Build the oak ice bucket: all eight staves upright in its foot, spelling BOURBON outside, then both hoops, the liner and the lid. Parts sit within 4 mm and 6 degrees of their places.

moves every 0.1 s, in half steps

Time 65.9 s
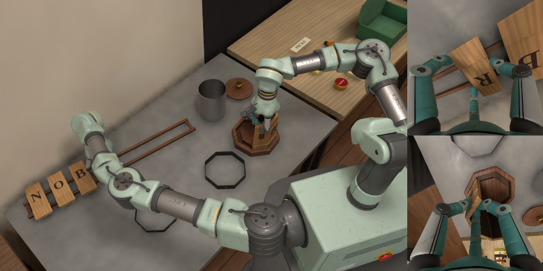C554 R539750445499600497487503599004t500486647i508504645m496505646e610683449 L403779424502600499417501444079t500538648i544471646m457471646e443718367

Rt499522487
Rt499522487
Rt499522487
Rt499518490i493491495m511489492 L503494497
Rt500507497i498496498m503495497 L503480497
Rt500499500i501500500m499500500 L506460497
Rt500498500i502501500m498501500 L511434497501504499500
R504496499t500497500i503501500m497501500 L523414498503512494500
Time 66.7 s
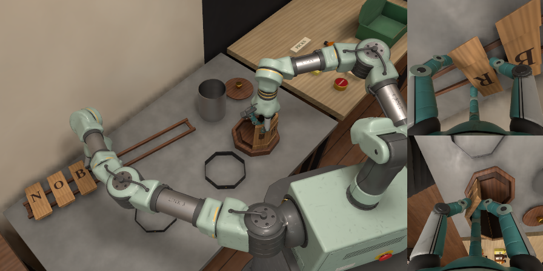C554 R539750445500600497487503599007t500483647i509506645m494506646e610683449 L403775424502600499417502444079t500538648i544471646m457471646e442715366

R504484499t500497500i504502500m496502500 L551408499508530482500
R503466497t500489499i512506501m484507500 L582414502512550472500
R499440496500506503500t500484499i516509501m480510500 L612428504518568461500
R494418494500516503500t500489499i514508501m483508500 L630438506521580455500
R483400488498540507500t500495500i509505501 L638444506527584453500
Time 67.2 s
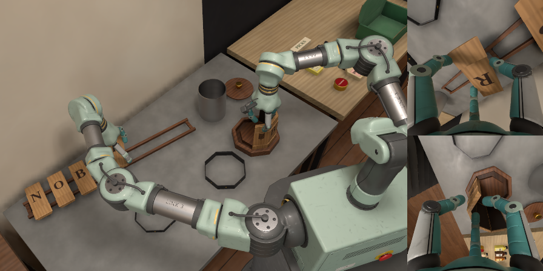C554 R539743444499600497490503599041t500468646i523513646m477514646e611678448 L420758425522597504405523477079t500538648i544472646m457472646e440709360

R471392481498566510500 L644446507531584451500
R458390473495590513500 L644448507539582452500
R450390468493602515500 L646448508544580450500
R449392466490608515500 L646448508552576450500
R449396466487610518500 L646448508555574451500
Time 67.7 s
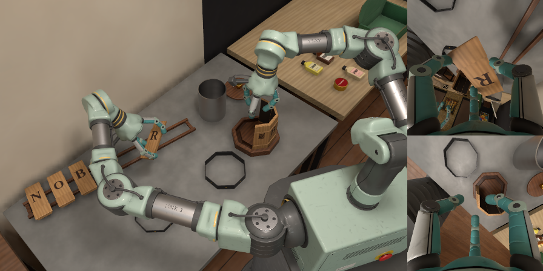C554 R530720440488599497548508587047t500468647i527515646m473516646e608668443 L450747427557582505424550541079t500538648i544472646m457472646e439710358

R449404466483610517500 L646450508562568452500
R450416468481610518500 L646450508566564451500
R453432468480602516500 L646450508572558451500
R457446472481594515500 L646450508575552451500
R467462476484572512500 L640452508576546453500
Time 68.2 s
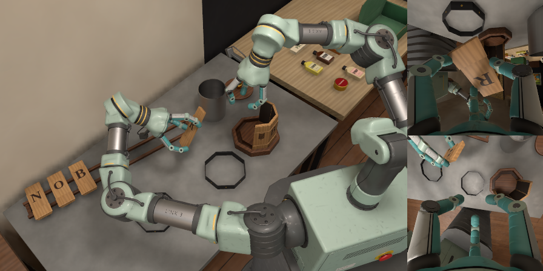C554 R519704433475597499593524528047t500468647i527515646m473516646e602662438 L481737429583555505471535589078t500538648i544472646m457472646e440720357

R476474484487552510500 L629456508571540455500
R490484490493530507500 L603464507558530465500
R497492494e489510503 L576474505542522474500
Re493510504 L545484501524512485500
hold
